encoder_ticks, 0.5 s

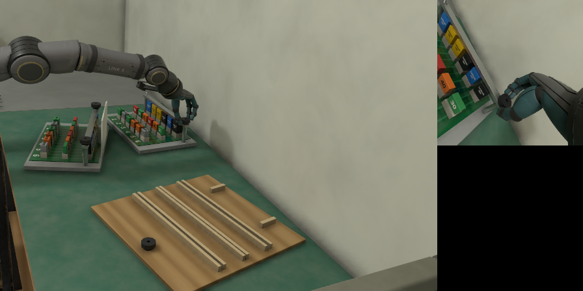R joints 11 69 25 36 -2 34 -35, 748 22 93, 19 0 -98, 90 40 17, 29, tips 13 18 104, 20 60 105, 5 60 105. Torso joints 502. Base. Camera 179 -1190 590, 46 80 -39, 88 -45 11
2178,2828,2329,2455,2028,2440,1649,29,13,18,104,20,60,105,5,60,105,502,0,0,2048

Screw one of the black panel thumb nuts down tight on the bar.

2153,2788,2259,2527,2019,2372,1782,9,14,31,102,19,52,104,5,52,103,502,0,0,2048
